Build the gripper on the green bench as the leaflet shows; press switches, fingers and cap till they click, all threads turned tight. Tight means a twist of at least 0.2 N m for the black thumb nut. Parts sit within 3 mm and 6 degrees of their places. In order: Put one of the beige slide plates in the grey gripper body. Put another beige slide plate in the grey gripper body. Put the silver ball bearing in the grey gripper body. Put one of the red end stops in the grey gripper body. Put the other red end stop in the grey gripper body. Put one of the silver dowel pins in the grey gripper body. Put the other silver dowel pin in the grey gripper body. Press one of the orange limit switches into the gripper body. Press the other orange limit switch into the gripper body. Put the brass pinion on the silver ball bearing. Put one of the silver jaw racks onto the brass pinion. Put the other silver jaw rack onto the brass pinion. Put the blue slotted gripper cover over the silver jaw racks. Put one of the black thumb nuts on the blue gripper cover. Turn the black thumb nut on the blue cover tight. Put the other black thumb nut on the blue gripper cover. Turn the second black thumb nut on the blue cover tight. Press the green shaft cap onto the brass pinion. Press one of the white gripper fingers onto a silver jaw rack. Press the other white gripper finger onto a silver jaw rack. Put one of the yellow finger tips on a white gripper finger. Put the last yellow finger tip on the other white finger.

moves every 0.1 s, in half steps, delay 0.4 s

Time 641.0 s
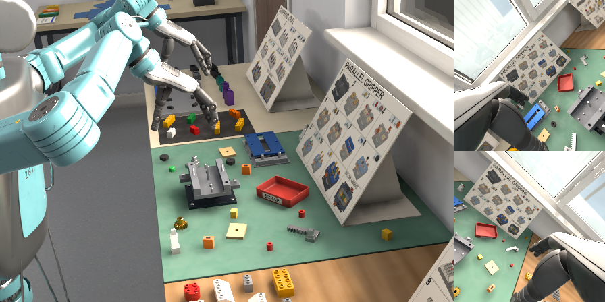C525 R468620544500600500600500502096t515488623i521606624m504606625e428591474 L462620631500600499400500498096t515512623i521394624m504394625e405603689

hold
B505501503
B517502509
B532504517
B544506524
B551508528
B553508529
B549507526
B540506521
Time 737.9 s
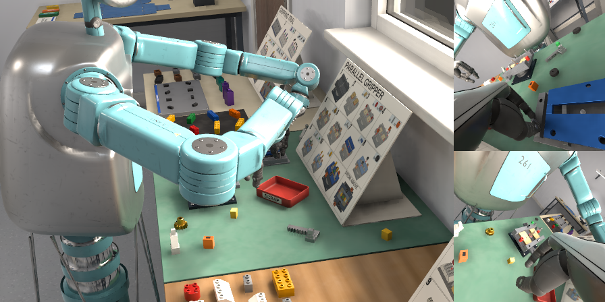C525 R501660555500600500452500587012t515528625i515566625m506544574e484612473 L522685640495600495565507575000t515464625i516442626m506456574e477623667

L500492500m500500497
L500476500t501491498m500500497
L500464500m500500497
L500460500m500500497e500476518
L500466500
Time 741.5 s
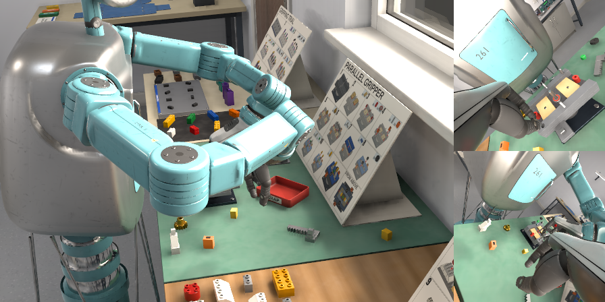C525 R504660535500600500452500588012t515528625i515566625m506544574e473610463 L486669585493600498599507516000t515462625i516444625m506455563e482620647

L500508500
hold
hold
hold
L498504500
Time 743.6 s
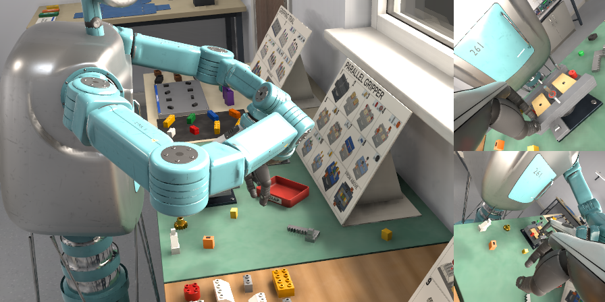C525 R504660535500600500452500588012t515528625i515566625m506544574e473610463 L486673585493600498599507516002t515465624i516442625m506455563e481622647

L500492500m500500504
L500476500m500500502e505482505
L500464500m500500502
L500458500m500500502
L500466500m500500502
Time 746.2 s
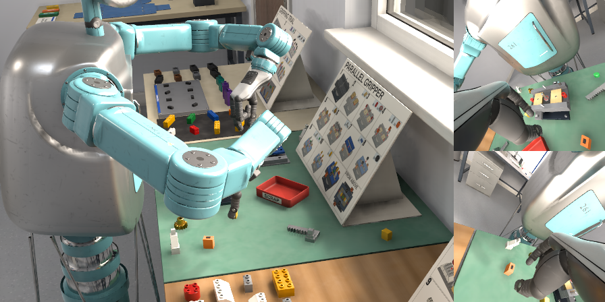C525 R482672539496600502406496535020t515522625i515572625m506544574e480617470 L501652617499600497562503578010t515471624i515435625m507456574e470611686

L525522552502464500500
L521528543502472498500
R500500500500500500500 L514534530502480498500
L508528517502488500500
L503514506
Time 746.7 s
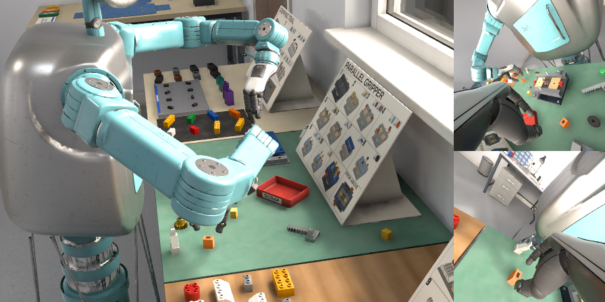C525 R476681540495600501402495518020t515522625i515572625m506544574e481622473 L508654632500600499532501595010t515471624i515435625m507456574e462611695

hold
L500500500
hold
R500508500
R500524500
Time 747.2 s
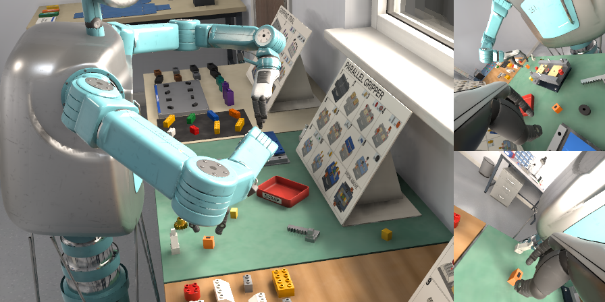C525 R476681540495600501402495518020t515522625i515572625m506544574e481622473 L511660638500600500519500598010t515471624i515435625m507456574e459613697

R500532500
R500530500
R500522500
hold
hold
hold
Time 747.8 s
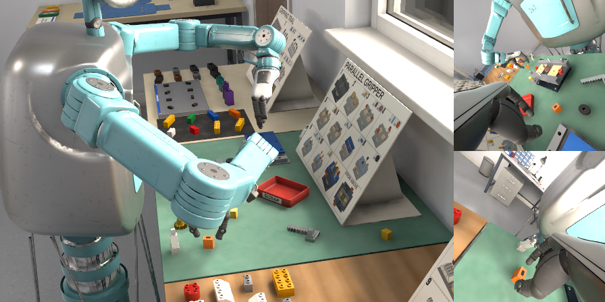C525 R476686540495600501402495518020t515522625i515572625m506544574e481624474 L511660638500600500519500598010t515471624i515435625m507456574e459613697

Rt500506500i500495500
hold
Rt500506500i500495500
Rt500505500i500495500
Rt500504500i500495500
Rt500504500i500495500
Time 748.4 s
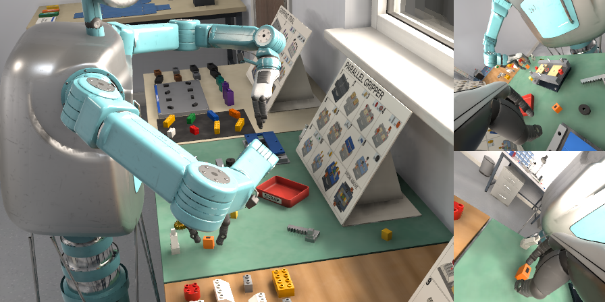C525 R476688540495600501402495518017t515525625i515570625m506544574e481625474 L511660638500600500519500598010t515471624i515435625m507456574e459613697

Rt500502499i500497499
Rt500507498i501492498m500500498
Rt501513496i502488496m500500497
Rt501515496i502486496m500500497
R500492500t501515496m500500497
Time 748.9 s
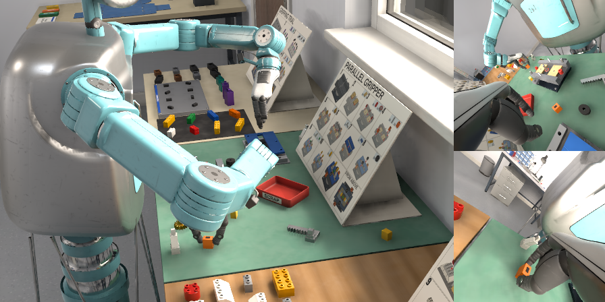C525 R476688540495600501402495518009t515530625i515564626m506544574e481625474 L511660638500600500519500598010t515471624i515435625m507456574e459613697

R500476500m500500497
R500464500m500500497
R500458500i502486495m500500497
R500468500
R500484500m500500497
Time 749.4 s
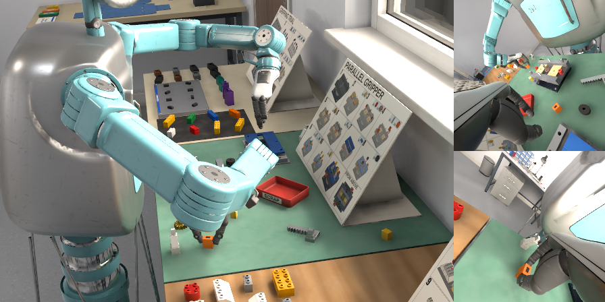C525 R476687540495600501402495518007t515531624i515563625m506544570e481624474 L511660638500600500519500598010t515471624i515435625m507456574e459613697

hold
Rm500500497
hold
R509496505500504500500
R524488517500514500500m500501498e511490510
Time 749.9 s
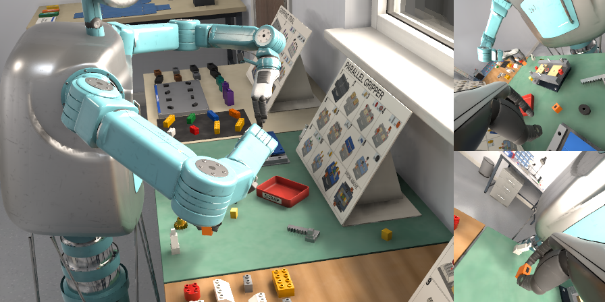C525 R476679540495600501402495518007t515531624i515563625m507544566e481622473 L511660638500600500519500598010t515471624i515435625m507456574e459613697

R538480529500524500500
R549476539500532500500
R551476545500536500500
R548476549498538498500
R542478550500538498500
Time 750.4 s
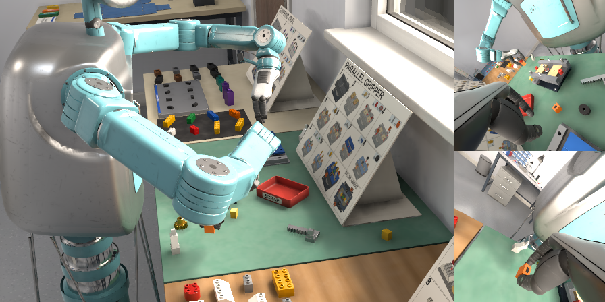C525 R479678542495600501403495524007t515531624i515563625m507545563e483620475 L511660638500600500519500598010t515471624i515435625m507456574e459613697

R536480551500538498500
R529480552500538500500
R525482554500538500500e514490516
R519484555500538498500
R513486556500538498500
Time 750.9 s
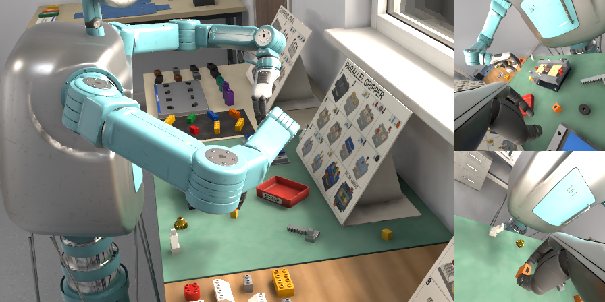C525 R492671555496600502417495555008t515531624i515563625m507545562e487619480 L511660638500600500519500598010t515471624i515435625m507456574e459613697

R507488557500538500500
R500490559500538500500
R494494560500538498500
R488498561500538498500
R484504560500538500500
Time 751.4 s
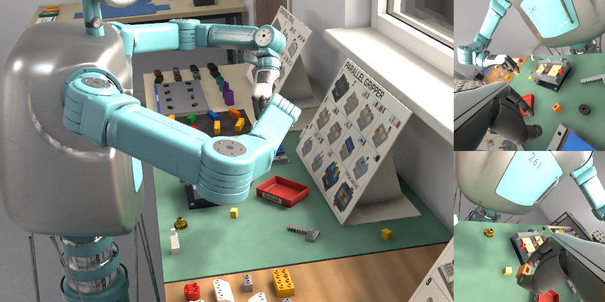C525 R497667569497600502441497581008t515531624i515563625m507545562e491618485 L511660638500600500519500598010t515471624i515435625m507456574e459613697

R478512562500538500500e516500532
R479520552500532500500
R483530534502520500500
R491528519502510500500
R495516507
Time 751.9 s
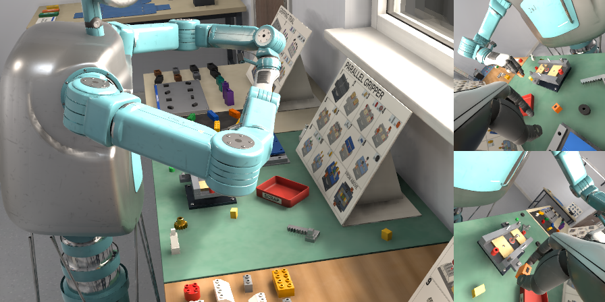C525 R495667586499600502473498596008t515531624i515563625m507545562e495618493 L511660638500600500519500598010t515471624i515435625m507456574e459613697

R500504502500502500500
R500500498
Rt502515495i502487496
R500502498500500498500
R498506498
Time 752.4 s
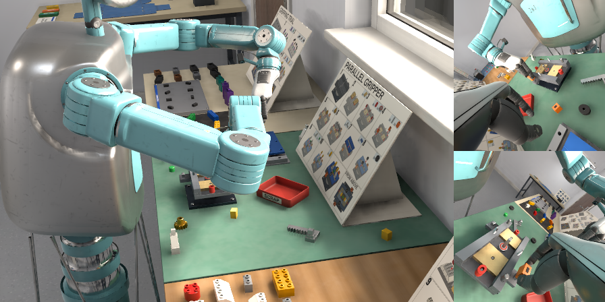C525 R491672593499600503486497599008t515531624i515563625m507545562e496621496 L511660638500600500519500598010t515471624i515435625m507456574e459613697

R498510498
R500510498
R500510500
R500508500
R500506500500502500500
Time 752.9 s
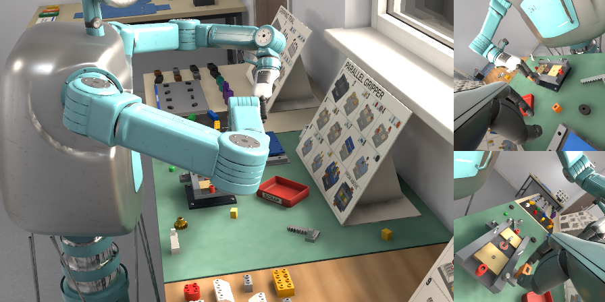C525 R491673592500600503486497599007t515532624i515563625m507545562e495622496 L511660638500600500519500598010t515471624i515435625m507456574e459613697

hold
hold
hold
R500506500t503521492i504479492m500500501
R500512500t503527489i505473489
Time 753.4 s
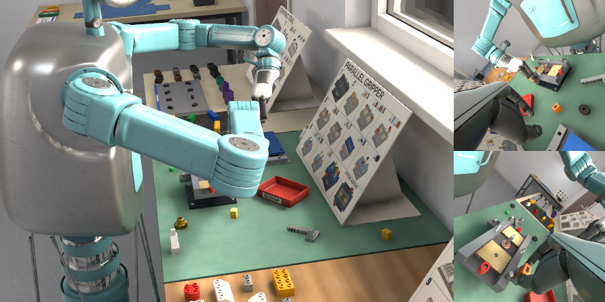C525 R491675592500600503487497599007t515532624i515563625m507545562e495623496 L511660638500600500519500598010t515471624i515435625m507456574e459613697

R500516500500498500500
R500516500
R500520498t503527489
R500524498500500502500
hold
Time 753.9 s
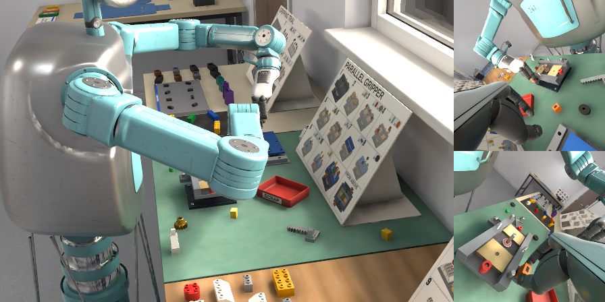C525 R491677592500600503486497599007t515532624i515563625m507545563e495624496 L511660638500600500519500598010t515471624i515435625m507456574e459613697

R500522498
hold
hold
R500514498
R500504498
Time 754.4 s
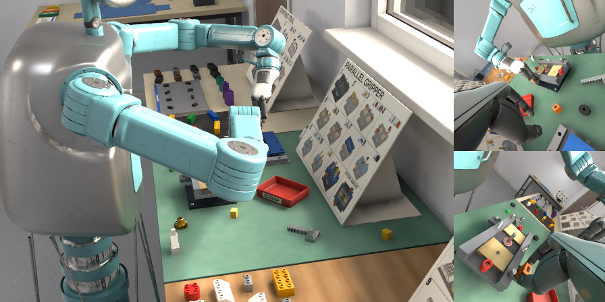C525 R492677592499600504486496599006t515532624i515563625m507545563e494624495 L511660638500600500519500598010t515471624i515435625m507456574e459613697

R500498500
R500492500
R500490500
R500492500
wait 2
Rt501514496i502485496
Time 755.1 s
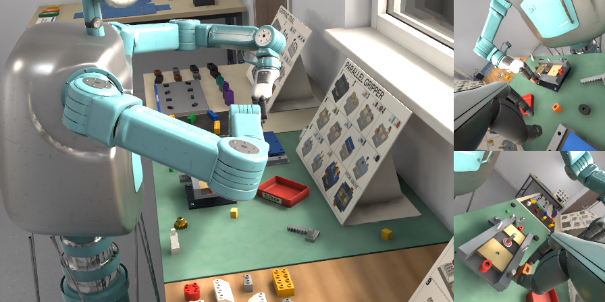C525 R492677592499600503486497599007t515533624i515563625m507545563e495624496 L511660638500600500519500598010t515471624i515435625m507456574e459613697

Rt500499500i500499500
Ri500501500
Rt500499500i500501500
Rt500499499i500502499
Rt500498500i500502500
Rt500492500i500507500m500498503
Rt500494500i500505500m500500504
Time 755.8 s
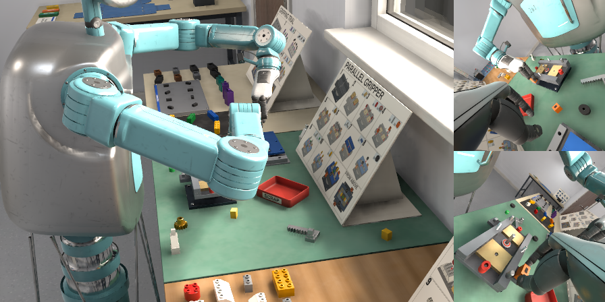C525 R492675592499600503486496599010t515530624i515565626m507545563e495623495 L511660638500600500519500598010t515471624i515435625m507456574e459613697

Ri500502500m500498507
Rm500499507
R500490500m500500506
R500470500
R500454500
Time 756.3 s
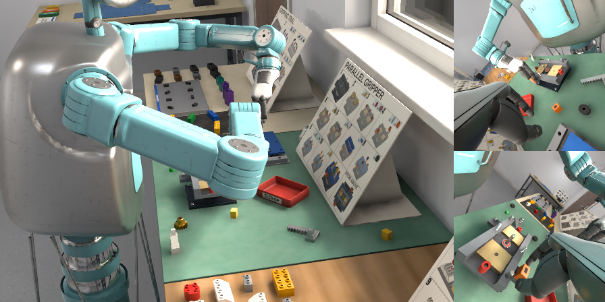C525 R492676592499600503486497599019t515524624i515571625m507544567e495623495 L511660638500600500519500598010t515471624i515435625m507456574e459613697

R500448500m499500501e508466499
R500458500
R500480500
Rm500500501
hold
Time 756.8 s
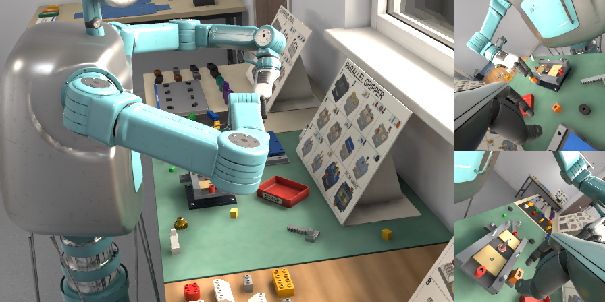C525 R492667592499600503486497599019t515524624i515570626m507544573e496619495 L511660638500600500519500598010t515471624i515435625m507456574e459613697

R498500500
R500500500 L502500500
R504500501 L504500501 B498500500
R510500503 L508500501 B496500500
R512500504 L512500504 B494500500
R516500504 L516500504 B492500499
R520500505 L520500505 B490499499
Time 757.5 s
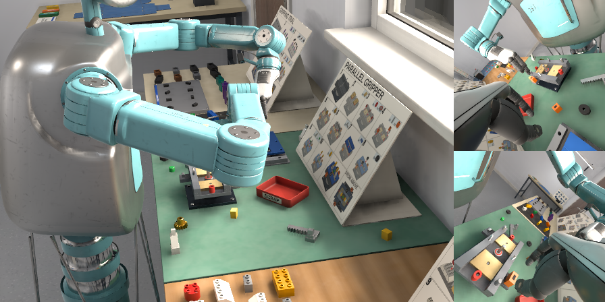C525 R492665592499600503486497599018t515524624i515570626m506543574e496617495 L511660638500600500519500598010t515471624i515435625m507456574e459613697

R524500505 L522498505 B489499499
R526500505 L526500505 B487499500
R527500508 L527500508 B486500500
R527500508500498500500 L527500508 B486500499
R531500506 L529500508500498498500 B485499499
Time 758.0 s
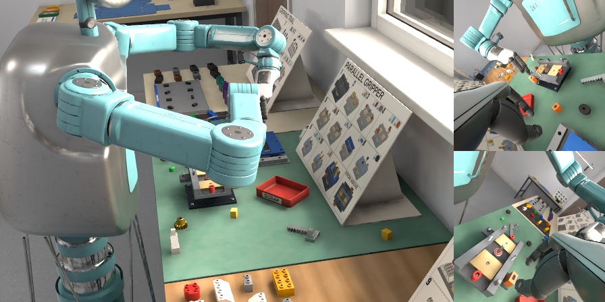C525 R492665592499600503486497599018t515524624i515570626m506543574e492617495 L511660637500600500519500598010t515471624i515435625m507456574e457613693

R533500506 L531502508 B485499499
R529500508 L529500508 B485499499
R529500508 L529500508e521490479 B485499499
R529500506 L529500508 B485500499
R527498506 L527498506 B486500499
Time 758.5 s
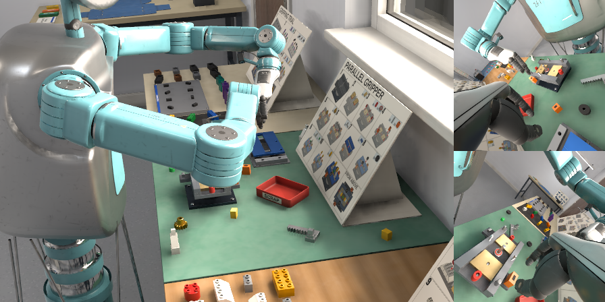C525 R492665592499600503486497599018t515524624i515570626m506543574e485617497 L511660638500600500519500598010t515471624i515435625m507456574e454613686

R525500507 L526500505 B488499500
R524500505 L524500505 B489499500
R522502505 L522500505 B490500499
R515500506 L516500504 B492500499
R512500504 L512500504 B494500500
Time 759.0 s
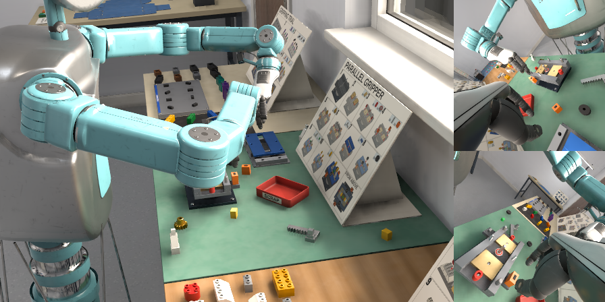C525 R491664592499600503486497599018t515524624i515570626m506543574e478617498 L511660638500600500519500598010t515471624i515435625m507456574e451612678

R510500501 L510500501 B496500500
R506500501
hold
hold
hold
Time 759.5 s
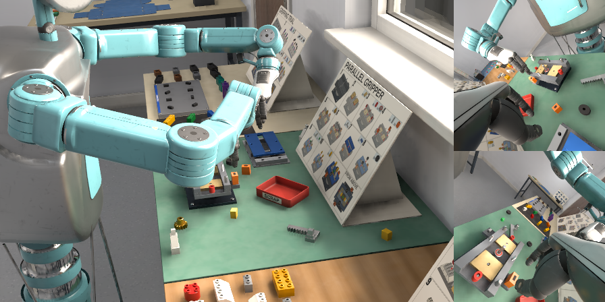C525 R491665592499600503486497599018t515524624i515570626m506543574e474618500 L511660638500600500519500598010t515471624i515435625m507456574e450611673

hold
L496502497500490500500t500506500i500494500
L495504495500480500500t500507500i500493500
L493506495498470500500
L491508493498466500500
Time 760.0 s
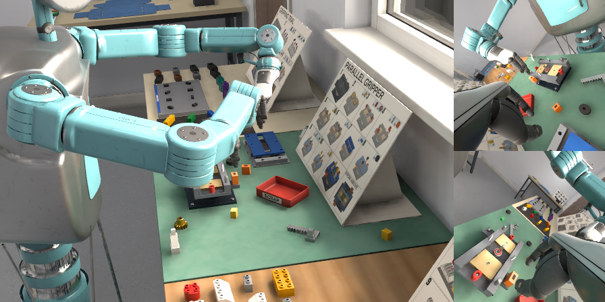C525 R492664592499600503486497599018t515524624i515570626m506543574e474618500 L511660638500600500519500598010t515471624i515435625m507456574e450611673

L487510490498462500500
L487510488498462500500
L489510490498462500500
L489512490498462500500e469500532
L489514490498462500500e472496531
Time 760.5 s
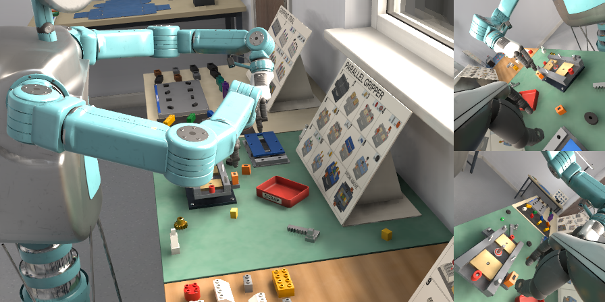C525 R492665592499600503486497599018t515524624i515570626m506543574e474618500 L509662636500600500492500600020t515477624i515429625m507456574e444614683

L489512490498462500500
L489514490498462500500
L489514490498460498500
L489516490498460498500
L489516490498462500500
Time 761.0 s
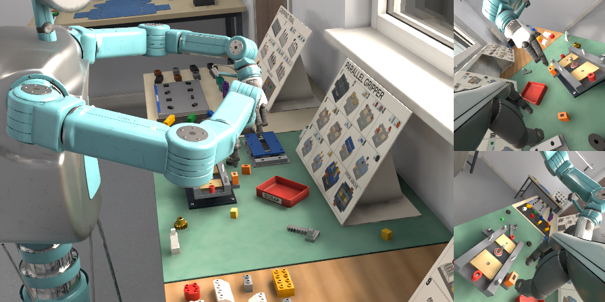C525 R491665592499600503486497599018t515524624i515570626m506543574e474618500 L506665633501600499458501591020t515477624i515428625m507456574e436614691

L489516490498462500500
L489518490498462500500
L489518490498462498500
L487520490498460498500
L487522490498460500500
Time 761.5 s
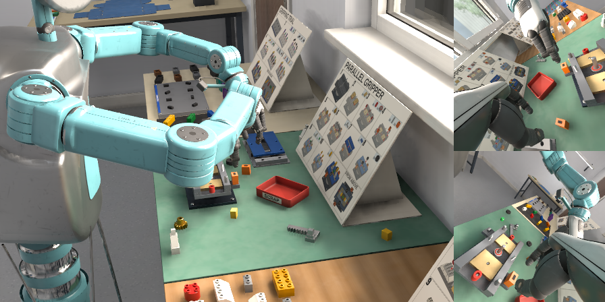C525 R492665592499600503486497599018t515524624i515570626m506543574e474618500 L503669630502600498429503570020t515477624i515428625m507456574e431614695

L489522490500462500500e503518492
L491524489500462498500e506520489
L491526491500464498500
L493526493498472500500
L495524495498480500500
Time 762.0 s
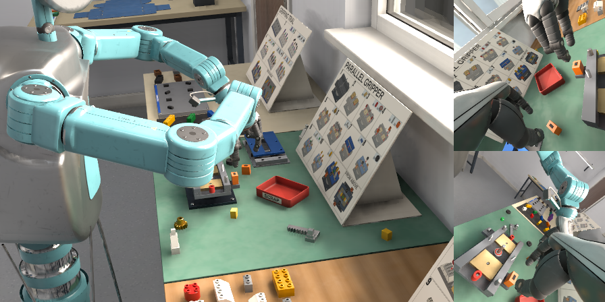C525 R491664592499600503486497599018t515524624i515570626m506543574e474618500 L500675628504600498409504541020t515477624i515428625m507456574e430618695

L497516496
hold
hold
hold
L502516502502498500500
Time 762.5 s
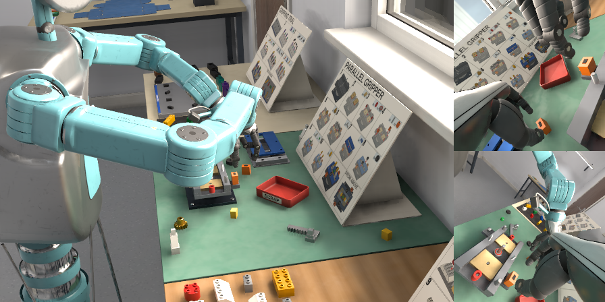C525 R492665592499600503486497599018t515524624i515570626m506543574e474618500 L498681626505600499402505519020t515477624i515428625m507456574e431624692

L502532502
L500534500
L500526500
L498516500
hold
hold
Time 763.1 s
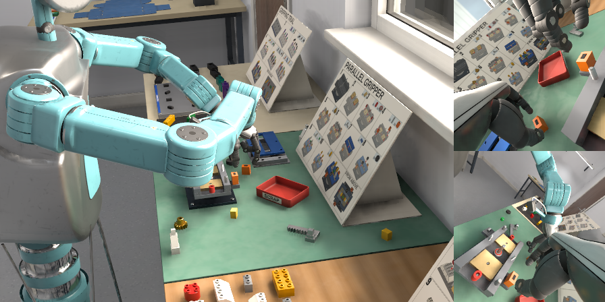C525 R492665592499600503486497599018t515524624i515570626m506543574e474618500 L499685626505600500402505518020t515477624i515428625m507456574e431626691

hold
Lt500494500i500504500
hold
Li500504500
Lt500496500i500504500
Lt500496500i500504500
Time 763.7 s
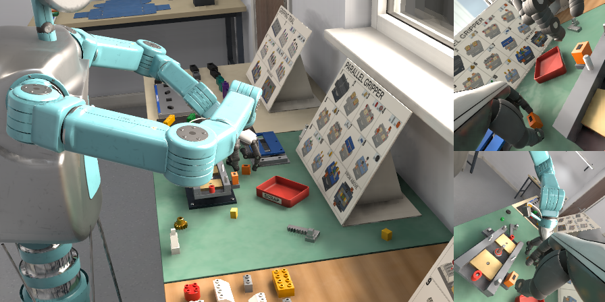C525 R492664592499600503486497599018t515524624i515570626m506543574e474618500 L498688626505600500402505518019t515477624i515429625m507456574e431628690

Lt500496500i500504500
Lt500496500i500504500
Lt500498499i500503499
Lt501493498i501508498m500500498
Lt501487496i502513496m500500497
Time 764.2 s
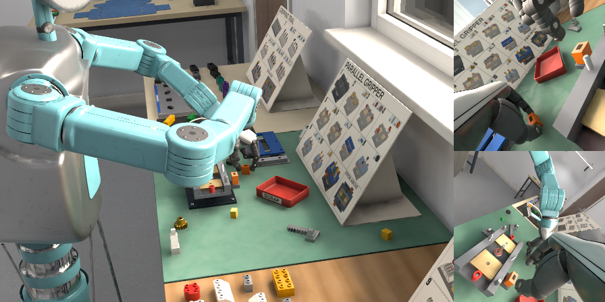C525 R491664592499600503486497599018t515524624i515570626m506543574e474618500 L498688626505600500402505518009t515470625i515435626m507456574e431628690

L500492500t501486496m500500497
L500476498t501485496i502513496m500500497
L502462500m500500497
L502458500m500500497
L500468500m500500497
L500484500
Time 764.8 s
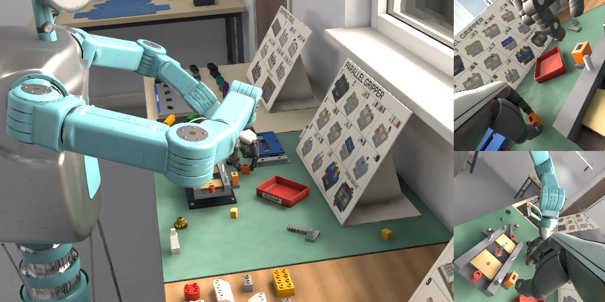C525 R492665592499600503486497599018t515524624i515570626m506543574e474618500 L498687626505600500402505518007t515468624i516437625m507456571e431627691

Lm500500497
hold
Lm500500497
R502494488 L492492497500504500500e499488506
R507482465 L483476492500514500500
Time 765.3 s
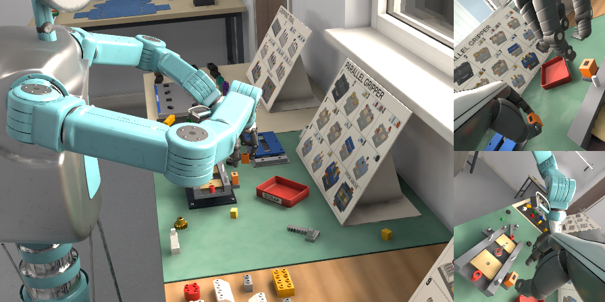C525 R491664592499600503486497599018t515524624i515570626m506543574e474618500 L499679626505600500402505518007t515468624i516436625m507456567e431624692

R512470439498500500500 L474462484500524500500m500499499
R513466419 L464456479500530500500
R517468405498500500500 L460458479500534500500
R517474399498500500500 L458464478500536502500
R517484399496500499500e468484433 L458470478500538502500
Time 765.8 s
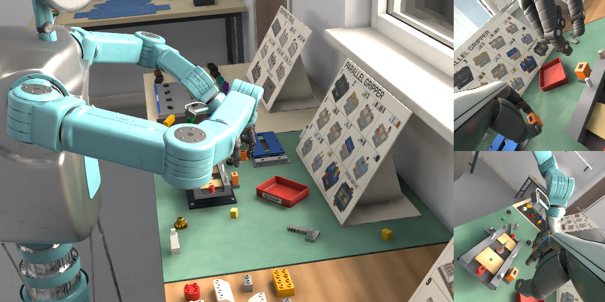C525 R493661585499600503486497599018t515524624i515570626m506543574e473616494 L495675624505600499404505528007t515468624i516436625m507456563e431620694

R517500405e467488441 L457474476500538502500
R514514425 L457480478500536502500
R508528453 L458482478500536500500
R503526476498500500500 L458488478500536500500
R501514492 L458492478500538502500
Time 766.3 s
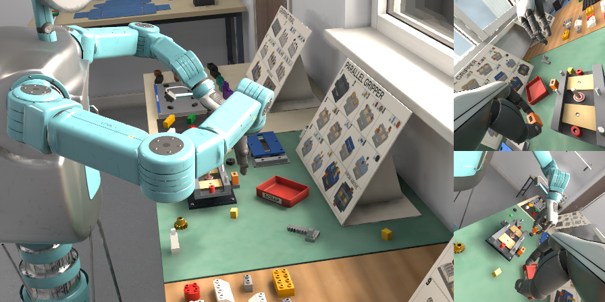C525 R497656559500600501486499599018t515524624i515570626m506543574e465612476 L484666618504600498418505558007t515468624i516436625m507455563e428614698

L457496476500538502500e502486500
L457498476500536502500
L459502476500536500500
L458510478500538502500
L458518478500536502500
